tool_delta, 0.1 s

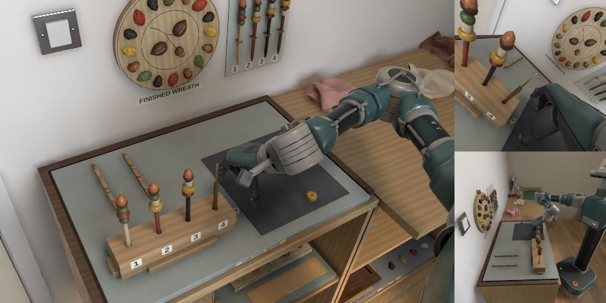R 61 681 644, -3 100 7, -65 -7 76, 61, tips 15 -5 125, 18 100 126, 6 42 86, -10 40 66, -21 39 59. Base. Camera 785, 3 67 74, 100 -5 0

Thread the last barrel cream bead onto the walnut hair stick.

R500500500500500500511t500492498i497506498m500499491r500500500l499500499 B500500500
